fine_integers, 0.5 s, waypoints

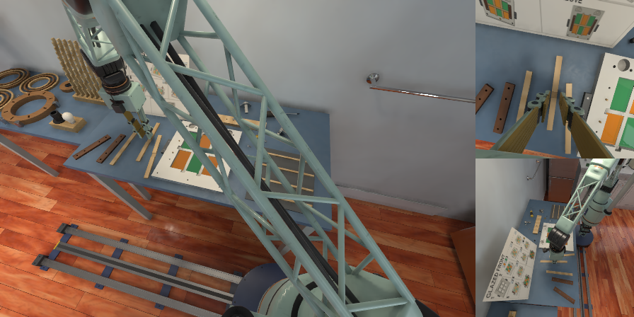R 528 780 919, -1 0 -100, 8 -100 0, 27. Base. Camera 50 227 1581, 55 13 -82, 24 -97 0
52757,77956,91899,-31368,-1185,135,2666,0,0,0

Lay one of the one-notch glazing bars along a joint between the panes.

52540,78041,88429,-31393,-1196,11,2666,7,-23,-1
